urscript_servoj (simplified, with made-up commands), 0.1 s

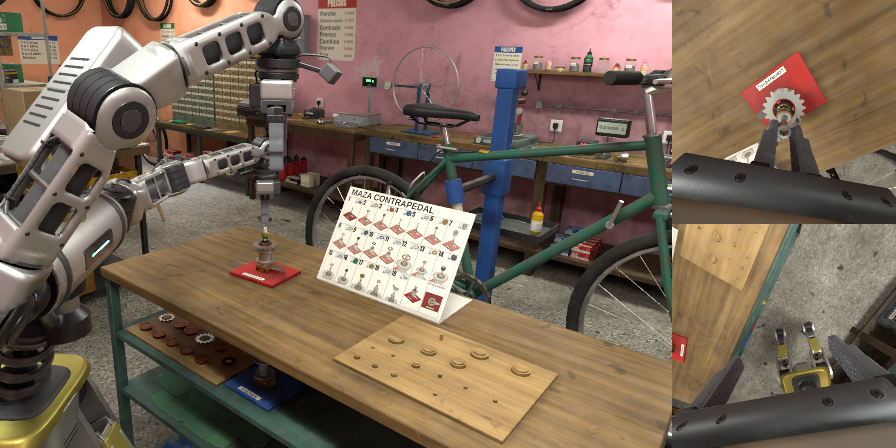R joints 150 -12 -131 40 -16 111 -138, 404 26 497, 0 0 -100, 0 -100 0, 110. L joints 74 84 -57 52 -101 102 153, 324 688 184, 0 0 -100, -11 99 0, 17. Torso joints 408. Base. Camera 454 -848 661, 5 95 -31, 100 -4 3
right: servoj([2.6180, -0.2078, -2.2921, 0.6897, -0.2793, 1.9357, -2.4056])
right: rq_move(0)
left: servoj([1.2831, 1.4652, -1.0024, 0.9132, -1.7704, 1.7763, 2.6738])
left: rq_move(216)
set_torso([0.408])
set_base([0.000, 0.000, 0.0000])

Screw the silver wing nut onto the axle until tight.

left: servoj([1.2793, 1.4661, -1.0030, 0.9142, -1.7675, 1.7731, 2.6919])
left: rq_move(255)
set_base([0.000, 0.000, -0.0003])
